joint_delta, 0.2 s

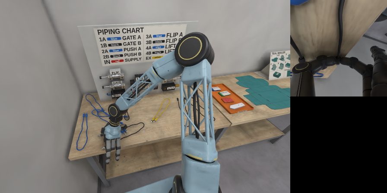R joints 25 43 58 128 -19 29 -153, 467 299 7, -20 39 -90, -96 -27 10, 7, tips 0 -17 157, 30 97 176, 0 13 160, -30 100 174. Torso joints 468. Base. Head -16 40. Camera 22 180 750, 74 -21 -64, -28 -96 0

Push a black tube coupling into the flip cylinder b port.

R505498507500504507500493t500516490i500499500m500474482r500497501 B500500500
